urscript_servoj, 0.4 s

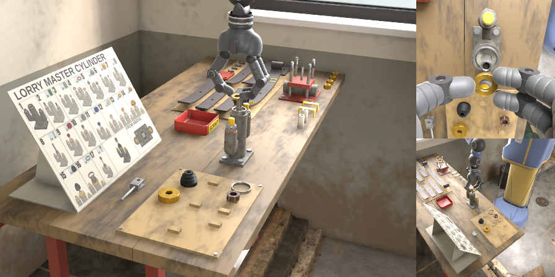R joints 116 32 -117 109 -72 16 6, 730 -149 183, -1 -2 -100, -93 36 0, 19, tips 0 -23 159, 15 17 160, -15 20 161. Torso joints 684. Base. Camera 775 1106 629, 2 -91 -41, -100 -3 2
servoj([2.0266, 0.5504, -2.0503, 1.9052, -1.2492, 0.2849, 0.1049])
rq_move(224)
set_thumb([0.000, -0.023, 0.159])
set_index([0.015, 0.017, 0.160])
set_middle([-0.015, 0.020, 0.161])
set_torso([0.684])
set_base([0.000, 0.000, 0.0000])

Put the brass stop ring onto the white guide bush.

servoj([2.0277, 0.5628, -2.0525, 1.9138, -1.2510, 0.2810, 0.1002])
rq_move(248)
set_thumb([0.000, -0.020, 0.158])
set_index([0.015, 0.015, 0.159])
set_middle([-0.015, 0.016, 0.159])
set_base([0.000, 0.000, 0.0003])
